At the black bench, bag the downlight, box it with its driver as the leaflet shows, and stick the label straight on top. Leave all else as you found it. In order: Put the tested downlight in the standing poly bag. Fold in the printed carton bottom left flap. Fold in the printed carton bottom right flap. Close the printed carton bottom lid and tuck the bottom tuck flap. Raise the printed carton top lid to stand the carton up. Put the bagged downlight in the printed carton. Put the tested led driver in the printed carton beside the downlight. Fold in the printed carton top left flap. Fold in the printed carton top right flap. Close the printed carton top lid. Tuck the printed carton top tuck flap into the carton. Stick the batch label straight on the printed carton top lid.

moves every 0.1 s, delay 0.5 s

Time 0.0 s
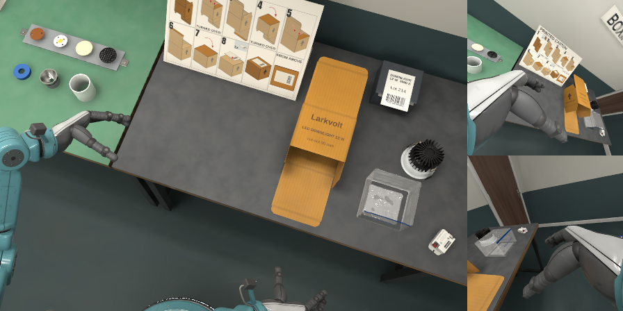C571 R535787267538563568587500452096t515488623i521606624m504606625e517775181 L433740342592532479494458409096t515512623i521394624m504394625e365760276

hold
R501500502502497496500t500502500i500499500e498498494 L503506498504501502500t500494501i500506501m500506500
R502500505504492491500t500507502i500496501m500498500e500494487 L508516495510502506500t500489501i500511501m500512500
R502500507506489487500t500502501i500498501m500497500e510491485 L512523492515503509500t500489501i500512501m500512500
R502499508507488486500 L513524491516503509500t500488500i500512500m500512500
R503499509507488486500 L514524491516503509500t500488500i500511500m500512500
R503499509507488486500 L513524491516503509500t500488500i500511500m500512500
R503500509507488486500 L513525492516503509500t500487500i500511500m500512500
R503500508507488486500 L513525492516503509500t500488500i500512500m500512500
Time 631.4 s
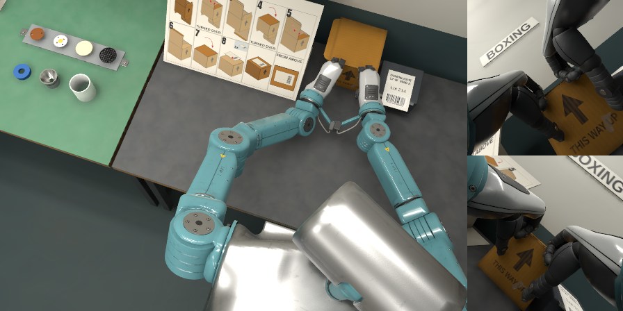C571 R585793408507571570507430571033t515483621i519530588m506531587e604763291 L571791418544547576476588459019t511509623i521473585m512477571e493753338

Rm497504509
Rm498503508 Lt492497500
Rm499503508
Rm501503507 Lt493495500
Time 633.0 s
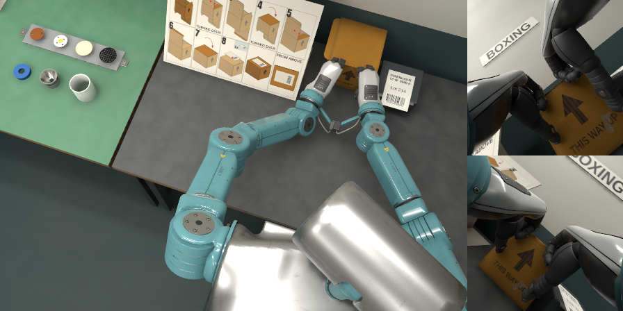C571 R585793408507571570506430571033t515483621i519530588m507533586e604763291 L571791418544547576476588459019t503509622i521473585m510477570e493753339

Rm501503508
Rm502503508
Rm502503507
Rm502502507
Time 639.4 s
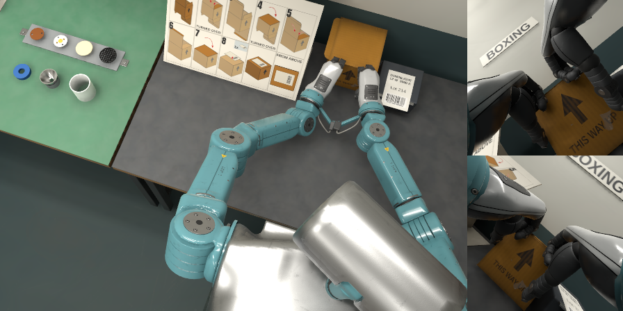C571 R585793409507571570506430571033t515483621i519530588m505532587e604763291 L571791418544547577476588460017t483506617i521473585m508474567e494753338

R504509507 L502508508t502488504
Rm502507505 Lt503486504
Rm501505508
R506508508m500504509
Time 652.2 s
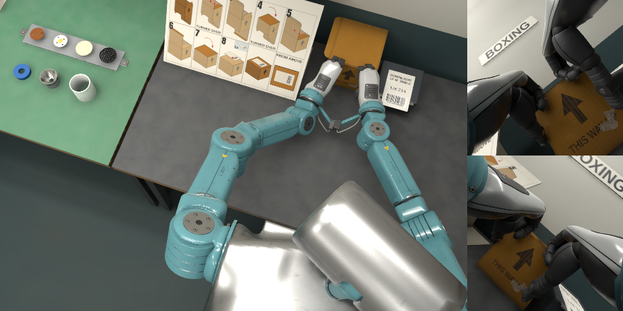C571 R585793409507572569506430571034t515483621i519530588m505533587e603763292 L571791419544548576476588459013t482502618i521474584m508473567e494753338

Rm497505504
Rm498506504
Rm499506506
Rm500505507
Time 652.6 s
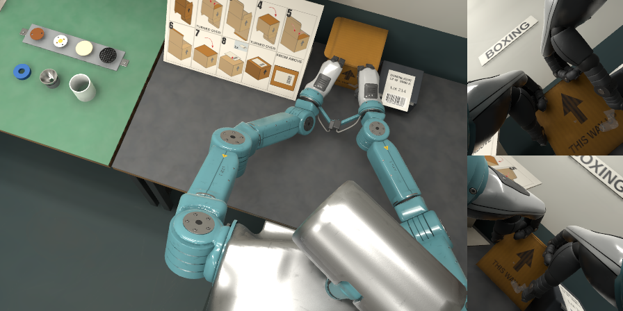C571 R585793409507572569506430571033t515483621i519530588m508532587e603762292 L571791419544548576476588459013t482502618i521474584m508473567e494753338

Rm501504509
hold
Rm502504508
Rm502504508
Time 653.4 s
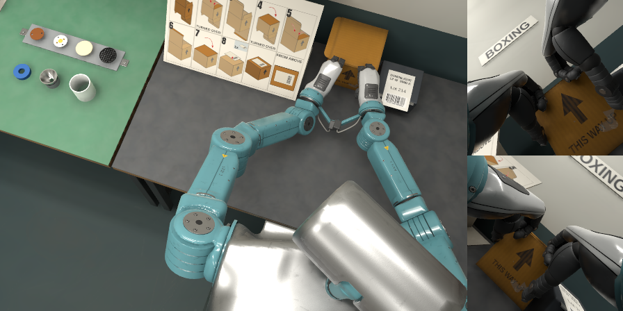C571 R585793409507572569506430571034t515483621i519530588m506533586e603763292 L571791419544548576476588459013t482502618i521474584m508473567e494753338

Rm497504506
hold
Rm499505505
Rm501505505
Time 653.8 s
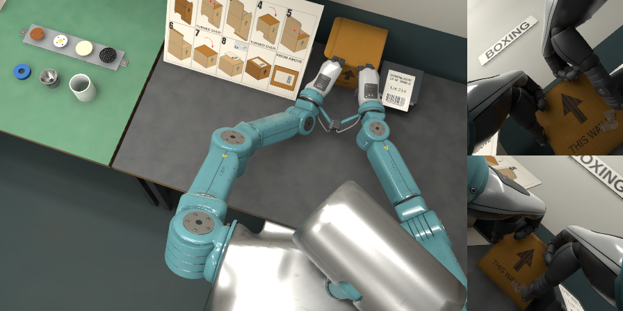C571 R585793409507572569506430571033t515483621i519530588m507532587e603763292 L571791419544548576476588459013t482502618i521474584m508473567e494753338

Rm502506505
hold
Rm502506507
Rm501505509
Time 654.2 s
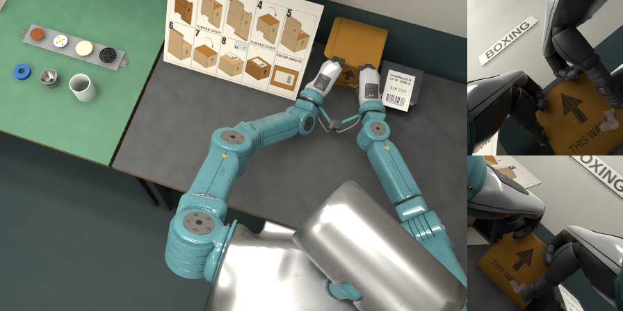C571 R586793409507572569507430571033t515483621i519530588m504532586e604763292 L571791419544548576476588459013t481502618i521474584m508473567e494753338

hold
Rm499504509
Rm498504508
Rm497503508
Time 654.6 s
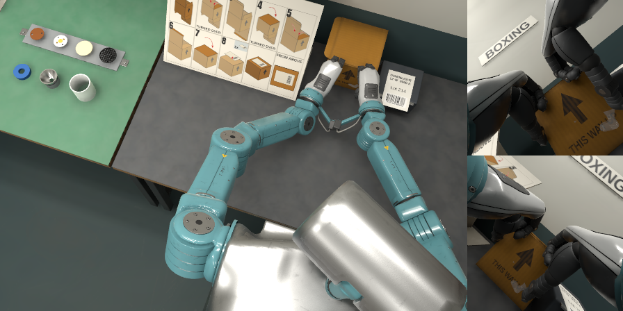C571 R585793409507572569506430572034t515483621i519530588m506534585e603763292 L571791419544548576476588459013t481502618i521474584m508473567e494753338

hold
Rm498503508
hold
Rm500504506
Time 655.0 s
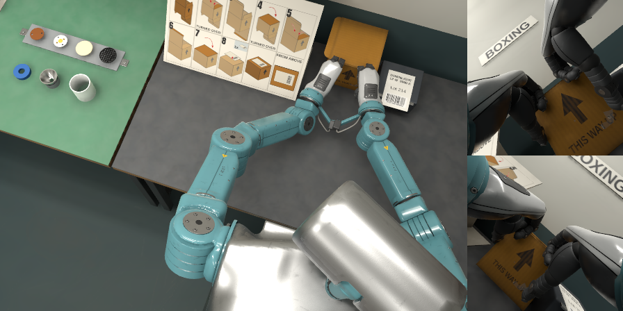C571 R585793409507572569506430571034t515483621i519530588m507533586e603763292 L571791419544548576476588459013t481502618i521474584m508473567e494753338

Rm502505505
R504507506m502505504 L502506507
R502505504m502506504 L501504505
Rm502506504 L501503504
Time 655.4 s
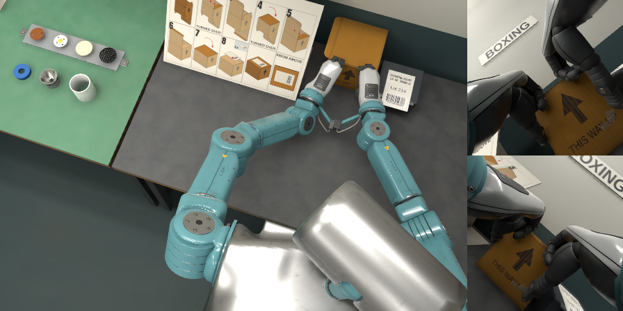C571 R586793409507572569507430571033t515483621i519530588m504532587e604763292 L571791419544548576476588459013t481502618i521474583m508473567e494753338

R503504504m501505505
Rm500504507
R504504504m498502507
Rm497501506
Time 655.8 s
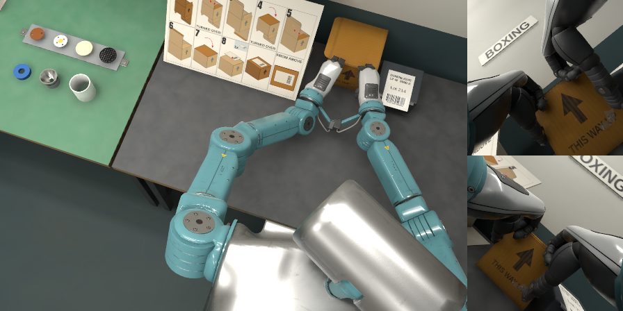C571 R585793409507572569507431572034t515483621i519530588m506533586e604763292 L571791419544548576475588459013t482501618i521474584m508473567e493753339

Rm498501506
Rm498500505
Rm499501504
Rm500501502
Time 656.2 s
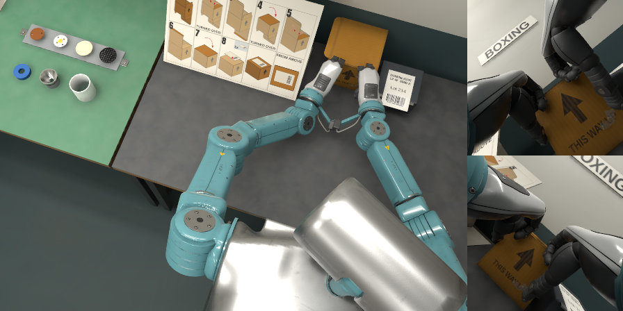C571 R585793409507572569507431572034t515483621i519530588m507534586e604763291 L571791419544548576475588459013t482501618i521473584m508473568e492753339

Rm501503501
Rm502504500
Rm502504499
Rm502504501
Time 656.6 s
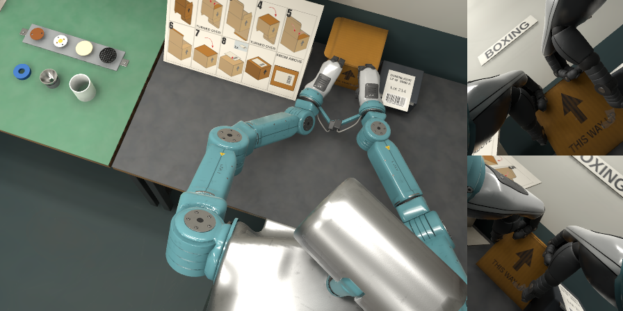C571 R585793409507572569507431572033t515483621i519530588m504532588e604763291 L571791419544548576475588459013t482501618i521473584m508473568e492753339

Rm502503503
R502503502m501502506 L500502504e501497503
R500502501m499501506 L499501502
R500501501m497500505 L499500501
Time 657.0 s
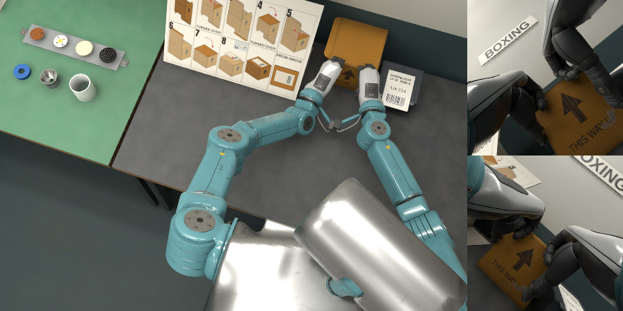C571 R585793409507573569507431572034t515483621i519530588m506534585e604763292 L571791419544548576475588459013t482501618i521473584m508473568e492753339

Rm497500505
Rm497499504
Lt502493502
Rm499500502
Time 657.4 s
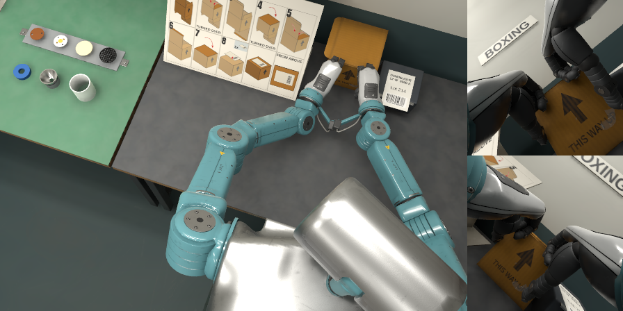C571 R585793409507573568507431572034t515483621i519530588m508534586e604763291 L571791418544548576475588458012t482500618i521473585m508473568e491753340

Rm501501500
Rm503502498
Rm503503498
Rm502504498
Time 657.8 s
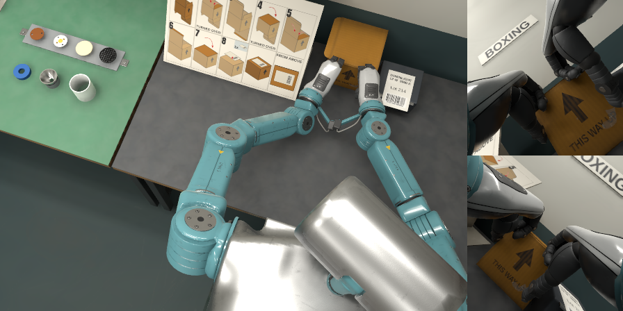C571 R585793409507573568507431572033t515483621i519530588m504532588e605763291 L570791418544548576475587458011t482499619i521473585m508473568e491753340

Rm502504500
Rm500502502
Rm499500505
Rm497499504
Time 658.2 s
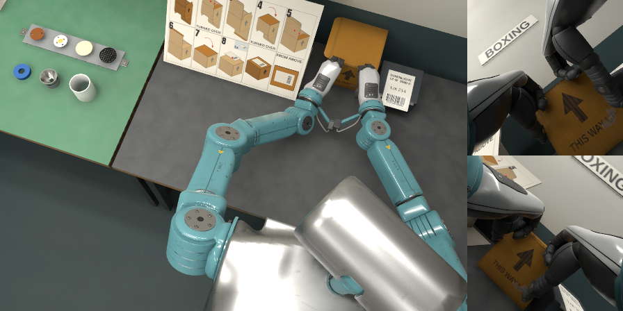C571 R585793409507573568507432573034t515483621i519530588m506533586e605763291 L570791418544548575475587458011t482499619i521473585m508472568e491753340

Rm497498503
Rm497498503
R500502501m498498503
Rm500499503
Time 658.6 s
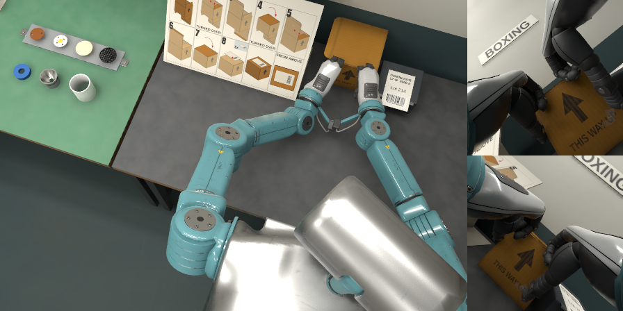C571 R585793409507573568507432573034t515483621i519530588m507535585e605763291 L570791418544548575475587458011t482499619i521473585m508472568e491753340

Rm502501502
Rt500506502i501506513m502509516 L501500501t514500505i499494515m499500518
R499500497t500511503i502533537m500530537 L500498498t533501506i500464540m496466557
R498497493t500514503i502534535 L499495493t532497505
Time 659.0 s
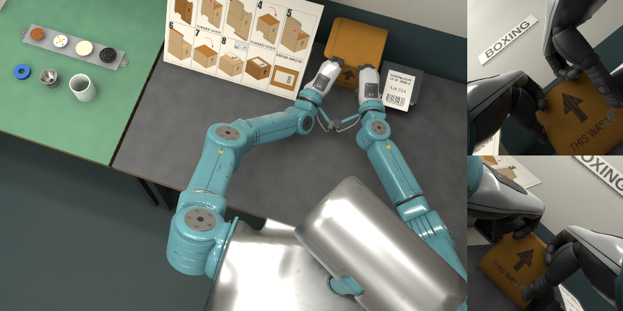C571 R585793409507573568507431572033t515483621i519530588m503532587e605763291 L570791418544548575475587458011t482499619i521473585m508472568e491753340

R497495490i501527522 L498493491i501469526
R496496488t500503501i500508505 L498492494t508494500
R494498485t500499500i500500501 L497493491t502491500
R494497481499499500500i500498500 L494493486t500491500
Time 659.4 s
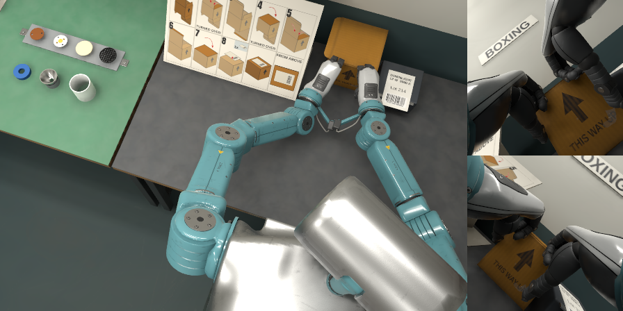C571 R584793408507573568507432573033t515487623i520537603m506534600e605764290 L570791417544548576475587458014t490501621i520470599m507474585e489753340

R499497482499498500500t500503500 L491497486498500501500t500493500
R507499489498497500500t500509500 L489502489496499502500t500492500e484498501
R513501495498495500500t500511500 L487505497495498503500t500488500
R516501499498494500500t500510499 L486507501494497503500t500484500
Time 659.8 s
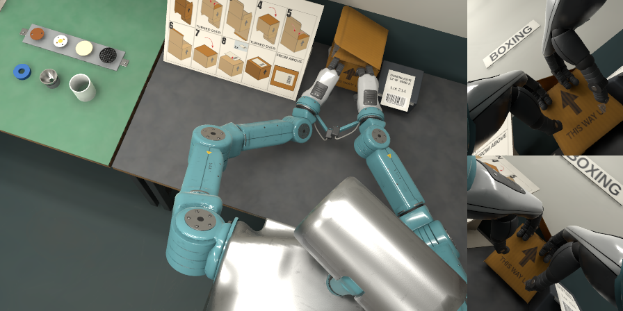C571 R583790402507573568507432573050t515496625i521562625m504560625e608767285 L568789411544548575476587458034t515494625i521443624m505446622e481754340

R518501500497494500500t500511499 L486507503494497503500t500485500
R518501500497494500500t500513500 L486507503494496504500t500495499i500503499m500502499
R519502500497494500500t500515500 L486507503493496504500t500498500i500499500m499500500
R518502500497494500500t500515500 L487507503493497503500t500498500i500501500m499500500
